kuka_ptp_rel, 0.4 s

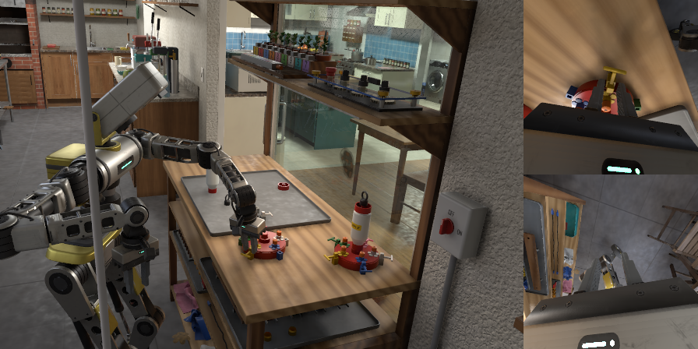R joints 102 93 -98 130 -88 93 -113, 297 -362 101, 0 0 -100, -50 -87 0, 37. L joints 91 -4 -102 54 -93 88 -55, 535 -4 45, 9 20 -97, -92 40 0, 23. Torso joints 420. Base. Camera 736 -1314 796, -12 93 -35, 99 15 5

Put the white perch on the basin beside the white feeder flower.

L: PTP_REL {A1 3.62, A2 2.53, A3 1.64, A4 3.74, A5 1.47, A6 2.65, A7 -1.02}
